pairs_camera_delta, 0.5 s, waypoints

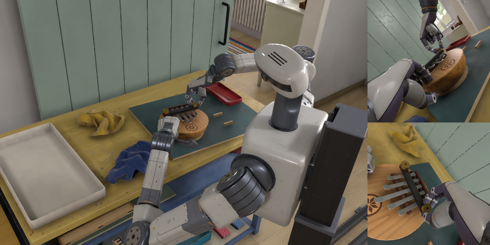R 50 -81 1603, -4 83 56, -88 -29 38, 16, tips 16 34 123, 24 64 125, 5 64 124, -10 40 61, -21 40 55. L -37 42 1491, 3 34 94, -12 93 -34, 30, tips 15 -24 124, 21 -69 125, 4 -70 125, -12 -70 122, -27 -72 109. Base. Camera 1748, 4 -83 -56

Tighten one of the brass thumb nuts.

R: position x=-2 y=+1 z=+3 rotation rx=-2.0 ry=+48.6 rz=+32.9 grip=-14 thumb thumb_x=+1 thumb_y=+17 thumb_z=-6 index index_x=-3 index_y=-10 index_z=-3 middle middle_x=+1 middle_y=-8 middle_z=-3 ring ring_x=+0 ring_y=+1 ring_z=-4 little little_x=+0 little_y=+1 little_z=-4 | L: position x=-1 y=+6 z=+5 rotation rx=-1.2 ry=+0.1 rz=-0.2 grip=-4 thumb thumb_x=+0 thumb_y=+0 thumb_z=+0 index index_x=+0 index_y=+0 index_z=+1 middle middle_x=+0 middle_y=+8 middle_z=-2 ring ring_x=+0 ring_y=+0 ring_z=+0 little little_x=+0 little_y=+0 little_z=+0 | base forward=+0 left=+0 turn_left=+0.0
